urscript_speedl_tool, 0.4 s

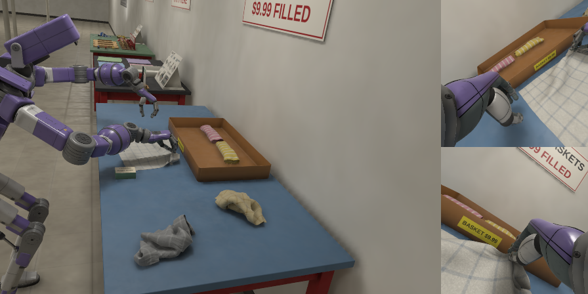R -144 638 1496, 57 79 23, 75 -61 23, 0, tips 15 39 124, 22 50 125, 4 49 124, -12 47 121. L -315 575 1763, -2 99 -12, -99 -4 -15, 30, tips 15 -24 124, 21 -69 125, 4 -69 125, -13 -70 122. Base. Camera 694, 5 37 93, 99 -12 0

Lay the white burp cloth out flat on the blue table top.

speedl(in_tool([0.000, 0.000, 0.000, 0.00, 0.00, 0.00]), a=5) # right
rq_move(255) # right
set_thumb([0.000, 0.000, 0.000]) # right
set_index([0.000, 0.000, 0.000]) # right
set_middle([0.000, 0.000, 0.000]) # right
set_ring([0.000, 0.000, 0.000]) # right
speedl(in_tool([0.079, 0.085, 0.043, 0.05, -0.09, 0.18]), a=5) # left
rq_move(180) # left
set_thumb([0.000, 0.000, 0.000]) # left
set_index([0.000, 0.000, 0.000]) # left
set_middle([0.000, 0.000, 0.000]) # left
set_ring([0.000, 0.003, 0.000]) # left
set_base([0.000, 0.000, 0.000])
